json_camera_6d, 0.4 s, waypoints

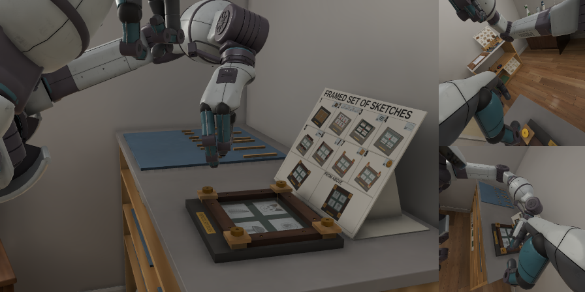R -96 -121 672, -1 97 24, 38 -22 90, 16, tips 24 32 133, 26 84 135, 8 55 93. L -1 19 864, 0 97 25, 19 -24 95, 38, tips 22 -18 143, 23 -98 145, 9 -55 93. Base. Camera 427, 0 -97 -24
{"right": {"position": [-0.096, -0.121, 0.672], "rotation": [-0.926, -0.096, 0.366, 0.378, -0.222, 0.899], "gripper": 0.016, "thumb": [0.024, 0.032, 0.133], "index": [0.026, 0.084, 0.135], "middle": [0.008, 0.055, 0.093]}, "left": {"position": [-0.001, 0.019, 0.864], "rotation": [-0.982, -0.050, 0.183, 0.190, -0.244, 0.951], "gripper": 0.038, "thumb": [0.022, -0.018, 0.143], "index": [0.023, -0.098, 0.145], "middle": [0.009, -0.055, 0.093]}, "base": [0.000, 0.000, 0.000]}

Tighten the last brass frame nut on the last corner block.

{"done": true}
